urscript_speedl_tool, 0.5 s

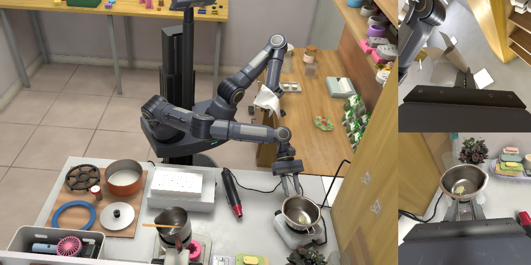R 388 1040 887, 15 57 -81, -98 0 -18, 33. L 347 846 1252, -11 -65 -76, 70 -59 40, 2. Base. Camera 1165, 2 65 76, 100 -3 0

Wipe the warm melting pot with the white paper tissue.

speedl(in_tool([0.000, 0.000, 0.000, 0.00, 0.00, 0.00]), a=5) # right
rq_move(208) # right
speedl(in_tool([0.000, 0.000, 0.000, 0.00, 0.00, 0.00]), a=5) # left
rq_move(243) # left
set_base([0.000, 0.000, 0.000])
